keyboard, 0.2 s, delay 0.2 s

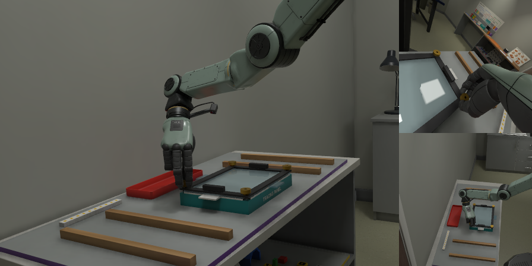R -55 290 1142, -1 100 -1, -9 -1 -100, 15, tips 18 40 148, 31 73 149, 8 75 150, -13 52 67. Base. Camera 370, -1 15 99, 100 6 0

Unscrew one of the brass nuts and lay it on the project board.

> r2 x15 thumb 1 -1 1 middle 0 -1 -1
